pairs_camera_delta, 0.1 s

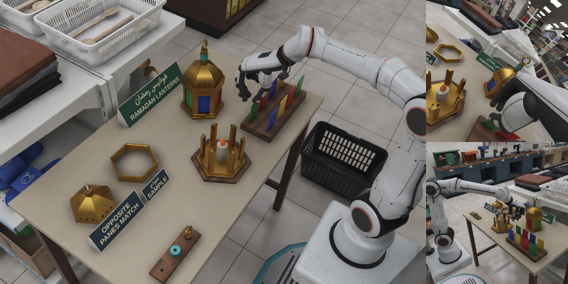R 128 -151 1324, -6 67 74, -85 -43 32, 13, tips 21 50 176, 34 84 179, 9 84 177, -14 57 94, -30 55 85. Base. Camera 1059, 5 -66 -75

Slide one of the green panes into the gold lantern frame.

position x=+17 y=-9 z=+32 rotation rx=+0.9 ry=+1.0 rz=+0.6 grip=+1 thumb thumb_x=+0 thumb_y=-1 thumb_z=+0 index index_x=+1 index_y=+0 index_z=-1 middle middle_x=+0 middle_y=-1 middle_z=+0 ring ring_x=+0 ring_y=+0 ring_z=+0 little little_x=+0 little_y=+0 little_z=+0 | base forward=+0 left=+0 turn_left=+0.0
